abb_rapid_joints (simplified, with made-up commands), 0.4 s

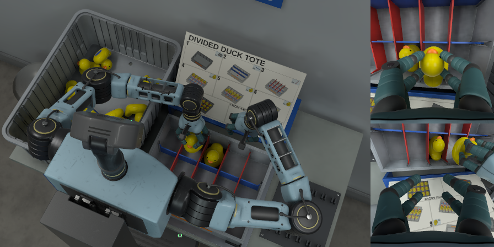R joints 41 71 -36 126 -93 90 136, 402 -239 251, 9 24 -97, -5 97 24, 37, tips 19 -27 131, 19 26 131, -19 27 131, -19 -27 131. L joints 66 5 -84 86 80 -88 -11, 354 -87 134, -23 -10 -97, 0 99 -10, 25, tips 19 21 130, 19 -21 130, -19 -22 131, -19 22 131. Torso joints 679. Base. Camera -240 -343 1699, 37 18 -91, 40 -92 -1
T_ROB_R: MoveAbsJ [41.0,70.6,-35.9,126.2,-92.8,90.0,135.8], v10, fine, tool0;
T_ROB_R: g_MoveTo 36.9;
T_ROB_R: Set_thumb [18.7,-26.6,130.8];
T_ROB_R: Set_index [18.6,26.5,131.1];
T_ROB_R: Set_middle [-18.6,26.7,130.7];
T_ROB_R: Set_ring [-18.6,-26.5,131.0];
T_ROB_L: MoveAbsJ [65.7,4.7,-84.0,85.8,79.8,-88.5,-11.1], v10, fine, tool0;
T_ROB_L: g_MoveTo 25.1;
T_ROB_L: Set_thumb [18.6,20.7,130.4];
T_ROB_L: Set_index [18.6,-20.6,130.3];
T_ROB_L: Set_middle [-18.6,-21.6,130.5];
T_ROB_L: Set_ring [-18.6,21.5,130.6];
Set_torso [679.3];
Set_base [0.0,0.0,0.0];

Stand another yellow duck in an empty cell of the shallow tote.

T_ROB_R: MoveAbsJ [40.9,70.7,-35.9,126.2,-92.9,89.8,135.8], v10, fine, tool0;
T_ROB_R: g_MoveTo 36.5;
T_ROB_R: Set_index [18.6,26.0,131.0];
T_ROB_R: Set_middle [-18.6,26.0,130.6];
T_ROB_R: Set_ring [-18.6,-26.7,131.0];
T_ROB_L: MoveAbsJ [61.7,3.8,-88.9,80.6,76.1,-81.9,-14.5], v150, fine, tool0;
T_ROB_L: g_MoveTo 10.0;
T_ROB_L: Set_thumb [18.1,11.3,127.8];
T_ROB_L: Set_index [19.6,-4.7,125.1];
T_ROB_L: Set_middle [-17.6,-3.6,124.5];
T_ROB_L: Set_ring [-17.6,2.5,123.6];
Set_torso [680.2];
Set_base [-0.2,0.0,0.0];
